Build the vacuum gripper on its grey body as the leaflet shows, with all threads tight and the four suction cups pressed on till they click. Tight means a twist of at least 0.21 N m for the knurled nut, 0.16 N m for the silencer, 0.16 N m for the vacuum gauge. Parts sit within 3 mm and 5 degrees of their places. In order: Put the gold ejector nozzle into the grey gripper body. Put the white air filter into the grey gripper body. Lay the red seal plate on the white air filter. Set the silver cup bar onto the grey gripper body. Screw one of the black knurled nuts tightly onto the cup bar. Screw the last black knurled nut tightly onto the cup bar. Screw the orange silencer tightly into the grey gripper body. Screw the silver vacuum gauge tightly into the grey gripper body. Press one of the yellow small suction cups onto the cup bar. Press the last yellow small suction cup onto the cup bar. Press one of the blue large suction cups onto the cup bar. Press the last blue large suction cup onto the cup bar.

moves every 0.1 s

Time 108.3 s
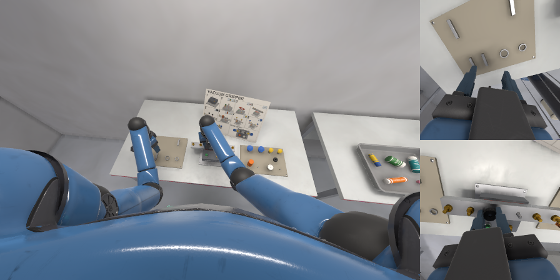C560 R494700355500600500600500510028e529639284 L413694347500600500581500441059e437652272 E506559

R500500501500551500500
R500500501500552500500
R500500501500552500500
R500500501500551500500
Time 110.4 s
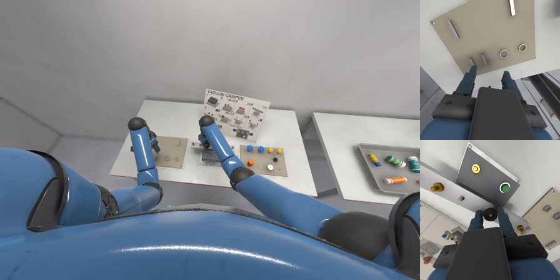C560 R494701356500600500419500442036e529639284 L413694347500600500581500441059e437652272 E506559

R500500499500478500500
R500499499500459500500
R500499500500450500500
R500500500500448500500
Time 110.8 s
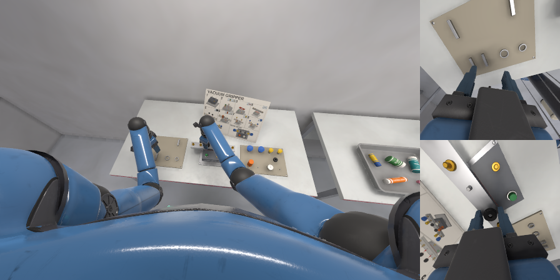C560 R494701356500600500459500409036e529639284 L413694347500600500581500441059e438652272 E506559

R500500500500449500500
R500500500500449500500
R500499500500448500500
R500499500500448500500
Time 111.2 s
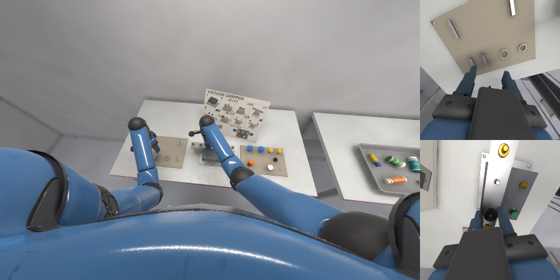C560 R494701356500600500535500406036e529639284 L413694347500600500581500441059e437652272 E506559

R500500499500449500500
R500500499500449500500
R500500500500449500500
R500500500500449500500
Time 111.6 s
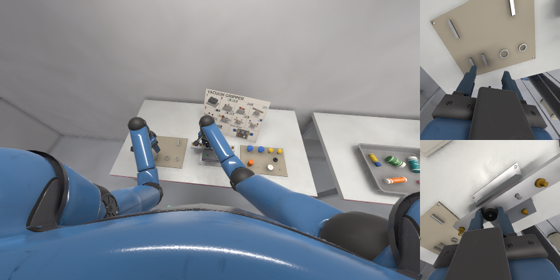C560 R494701355500600500586500449036e529639284 L413694347500600500581500441059e437652272 E506559

R500500500500448500500
R500499500500448500500
R500499500500449500500
R500500500500449500500
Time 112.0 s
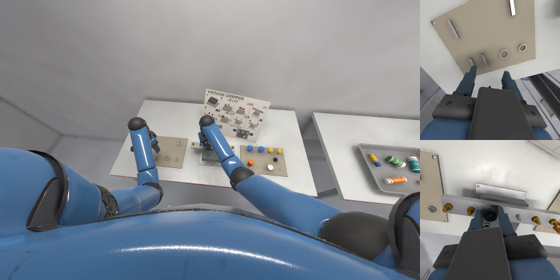C560 R494701356500600500594500534036e529639284 L413694347500600500581500441059e437652272 E506559

R501500499500449500500
R501500499500449500500
R500500500500448500500
R500500500500448500500
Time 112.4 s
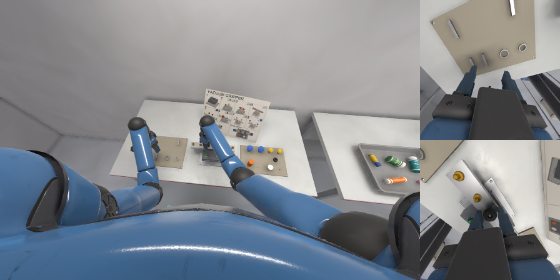C560 R494701355500600500542500591036e529639284 L413694347500600500581500441059e437652272 E506559

R500499500500449500500
R500499500500449500500
R500499500500448500500
R500500499501448500500
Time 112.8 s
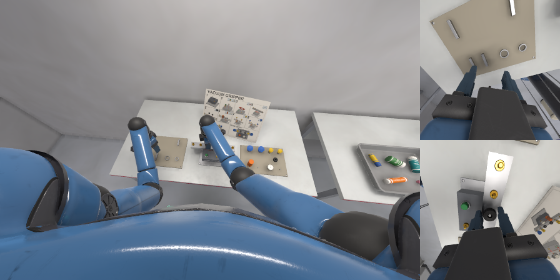C560 R494701356500600499466501594036e529639284 L413694347500600500581500441059e437652272 E506559

R500500500501449500500
R500500500500449500500
R500499500500448500500
R500500500500449500500
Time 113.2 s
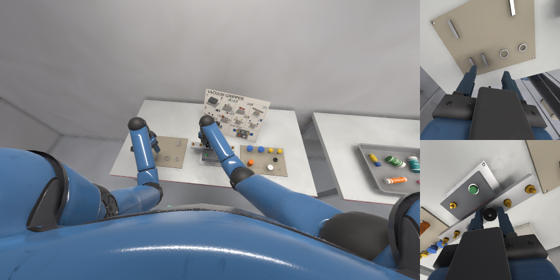C560 R494701356500600500410500543036e529639284 L413694347500600500581500441059e437652272 E506559

R500500499500449500500
R500500499500452500500
R500499500500470500500
hold
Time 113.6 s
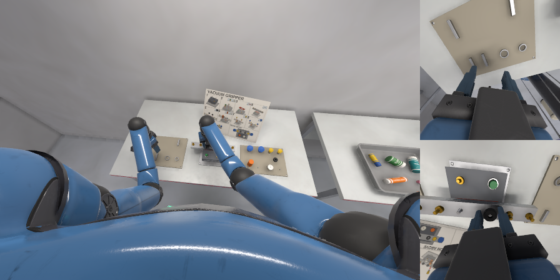C560 R494701355500600500402500480036e529639284 L413694347500600500581500441059e437652272 E506559

R500500500
hold
R500500500500500500464
hold
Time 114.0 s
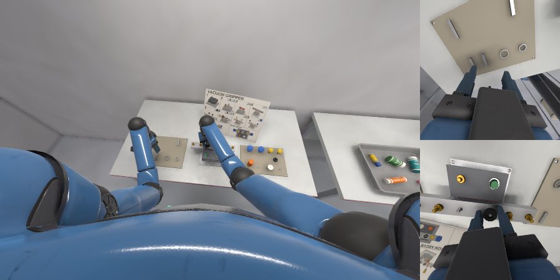C560 R494701355500600500402500479036e529639284 L413694347500600500581500441059e437652272 E506559

hold
hold
hold
hold
R500499499500504500500
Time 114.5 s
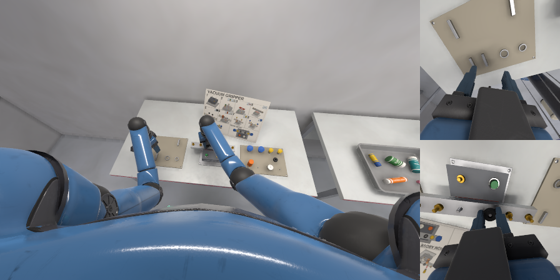C560 R494701356500600500402500479027e529639284 L413694347500600500581500441059e437652272 E506559

R500499499500522500500
R500499499500542500500
R500499499500551500500
R500499499500553500500
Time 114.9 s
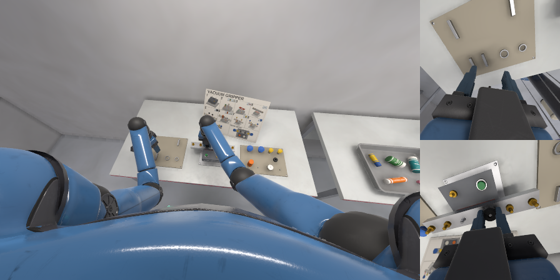C560 R494701355500600500405500531027e529639284 L413694347500600500581500441059e437652272 E506559

R500499499500553500500
R500499500500553500500
R500499500500553500500
R499499500500553500500
